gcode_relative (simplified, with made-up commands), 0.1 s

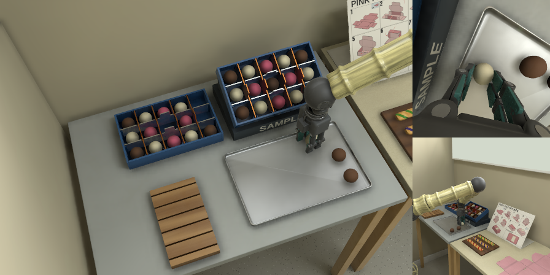R 636 -327 893, 0 0 -100, -95 30 0, 38. Base. Camera 289 387 2100, 41 -35 -84, -72 -69 -6

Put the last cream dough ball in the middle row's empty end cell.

G91 G1 X0.2 Y-0.5 Z12.3 A0.1 B0.0 C-0.3 S38.0
